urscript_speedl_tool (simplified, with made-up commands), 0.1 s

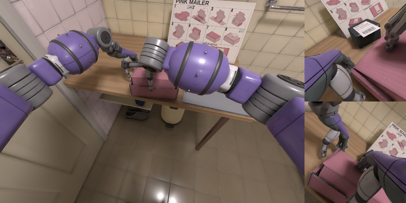R -2 370 409, 0 100 8, 8 -8 99, 92, tips 15 -6 124, 21 101 125, 4 102 124, -13 100 122. L -96 416 509, 14 98 -17, -55 -7 -83, 55, tips 15 -12 125, 21 -82 125, 4 -82 125, -13 -83 122. Base. Head 7 53. Camera 1286, 0 79 61, 100 0 0

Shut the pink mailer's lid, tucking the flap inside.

right: speedl(in_tool([0.000, -0.026, 0.037, 0.19, -0.02, 0.01]), a=5)
right: rq_move(16)
right: set_thumb([0.000, 0.000, 0.000])
right: set_index([0.000, 0.000, 0.000])
right: set_middle([0.000, 0.000, 0.000])
right: set_ring([0.000, 0.000, 0.000])
left: speedl(in_tool([-0.001, 0.001, 0.004, 0.00, 0.00, 0.00]), a=5)
left: rq_move(108)
left: set_thumb([0.000, 0.000, 0.000])
left: set_index([0.000, 0.000, 0.000])
left: set_middle([0.000, 0.000, 0.000])
left: set_ring([0.000, 0.000, 0.000])
set_base([0.000, 0.000, 0.00])
set_head([0.00, 0.00])
